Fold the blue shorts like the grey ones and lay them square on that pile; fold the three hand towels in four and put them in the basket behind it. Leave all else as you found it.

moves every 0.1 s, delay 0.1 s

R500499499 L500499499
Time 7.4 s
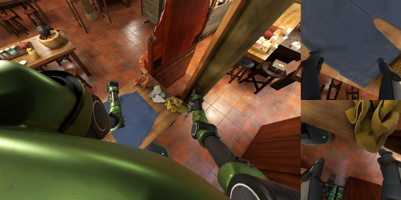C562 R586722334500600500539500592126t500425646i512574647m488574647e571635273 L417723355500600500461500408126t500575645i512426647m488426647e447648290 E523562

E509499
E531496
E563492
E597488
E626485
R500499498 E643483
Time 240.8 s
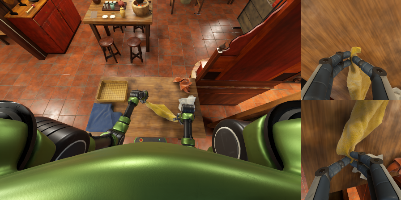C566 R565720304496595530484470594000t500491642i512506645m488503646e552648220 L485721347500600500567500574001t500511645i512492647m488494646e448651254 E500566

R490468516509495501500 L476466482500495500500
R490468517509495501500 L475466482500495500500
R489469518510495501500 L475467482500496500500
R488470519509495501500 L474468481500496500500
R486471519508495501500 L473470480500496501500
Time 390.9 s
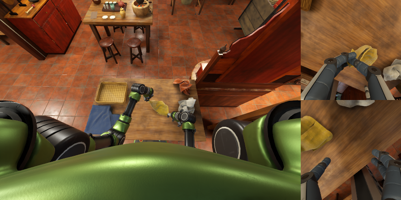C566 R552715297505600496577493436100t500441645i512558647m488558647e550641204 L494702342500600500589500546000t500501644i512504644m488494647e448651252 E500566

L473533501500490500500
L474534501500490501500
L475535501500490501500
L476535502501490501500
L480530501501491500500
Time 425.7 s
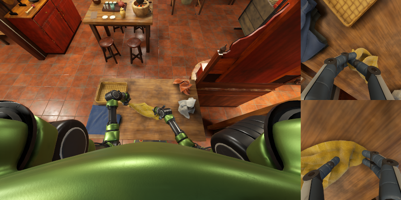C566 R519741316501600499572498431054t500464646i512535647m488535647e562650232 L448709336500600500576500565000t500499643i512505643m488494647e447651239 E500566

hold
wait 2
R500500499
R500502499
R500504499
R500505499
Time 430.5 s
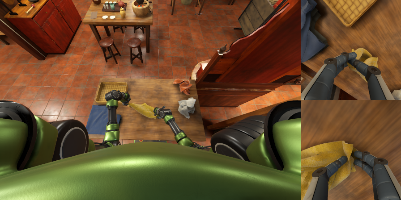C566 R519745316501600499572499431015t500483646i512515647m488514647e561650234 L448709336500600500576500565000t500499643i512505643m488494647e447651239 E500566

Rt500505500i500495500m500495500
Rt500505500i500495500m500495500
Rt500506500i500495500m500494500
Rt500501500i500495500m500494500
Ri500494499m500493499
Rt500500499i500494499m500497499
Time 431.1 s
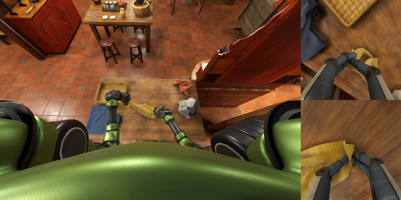C566 R519745316501600499572499431005t500486646i512508647m488509648e561650234 L448709336500600500576500565000t500499643i512505643m488494647e447651239 E500566

Ri500494499
R500502499i500494500
Ri500494499
Rt500510496i500492496m500492496
Rt500523489i500483491m500482492
Rt500533480i500475484m500473485
Rt500533479i500475484m500473485
hold
R500502498t500532480i500476485
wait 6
R500503498
hold
R500502498
hold
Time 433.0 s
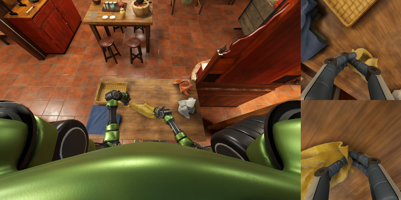C566 R518745316501600499572498431001t500487645i512503646m488507646e561650234 L448709336500600500576500565000t500499643i512505643m488494647e447651239 E500566

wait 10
R502494500500498500500 L500498499
R504485502500496500500 L501496499
R506470504500493500500 L502494499
R507458507500490501500 L503492498
R509451508500488501500 L503491498
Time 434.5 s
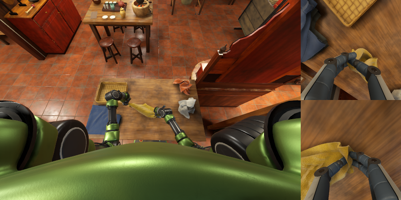C566 R519741317501600499575498434001t500487645i512503646m488507646e562650232 L448708336500600500576500565000t500499643i512505643m488494647e447651239 E500566

R510449509501487501500 L503490498
R510449510501487501500 L502488498
R511450511500486500500 L502486498
R511451512500484500500 L502483497500498500500
R512452513500482500500 L502482496500497500500
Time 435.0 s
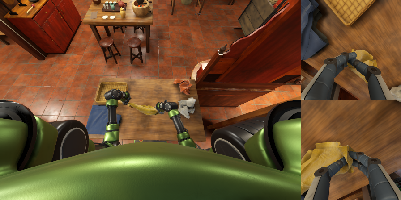C566 R523721321500600500585500448000t500488645i512503646m488507646e560650230 L449704336500600500576500565000t500499643i512505643m488494647e447651238 E500566

R513453514500480500500 L502479496500496500500
R514453514500479500500 L503477495500496500500
R515453515500479500500 L503476495500496500500
R515455514500480500500 L503476495500496500500
R512461513499483500500 L502479496500496500500
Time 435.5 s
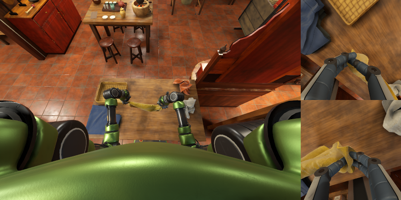C566 R529700327500600500597500476000t500488644i512503646m488506646e557651239 L450694334500600500573500569000t500499643i512505643m488494647e447651237 E500566

R509470510499486499500 L501483496
R506482506499491499500 L501490497
R503491502 L500495498
hold
hold
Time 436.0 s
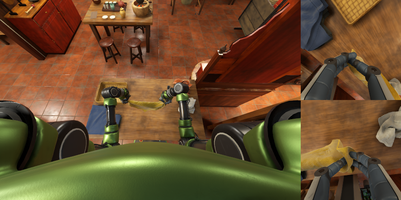C566 R532690331500600500600500491000t500488644i512503646m488506646e556651245 L451689333500600500571500571000t500499643i512505643m488494647e447651236 E500566

R500499499
L500499499
hold
hold
hold
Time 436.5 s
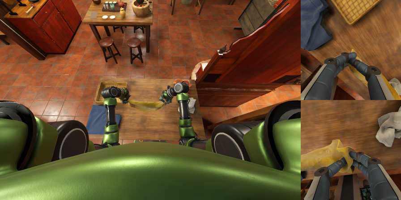C566 R532690331500600500600500491000t500488644i512503646m488506646e556651245 L451689333500600500571500571000t500499643i512505643m488494647e447651236 E500566

hold
hold
hold
hold
hold
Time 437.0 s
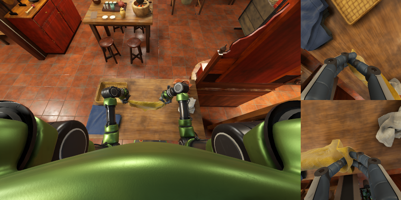C566 R532690331500600500600500491000t500488644i512503646m488506646e556651245 L451689333500600500571500571000t500499643i512505643m488494647e447651236 E500566

hold
hold
hold
hold
hold
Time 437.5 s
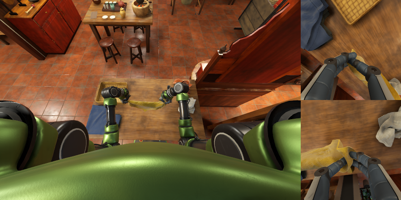C566 R532690331500600500600500491000t500488644i512503646m488506646e556651245 L451689333500600500571500571000t500499643i512505643m488494647e447651236 E500566

hold
hold
hold
hold
hold
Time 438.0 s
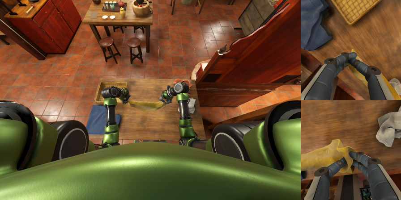C566 R532690331500600500600500491000t500488644i512503646m488506646e556651245 L451689333500600500571500571000t500499643i512505643m488494647e447651236 E500566

hold
hold
hold
hold
hold
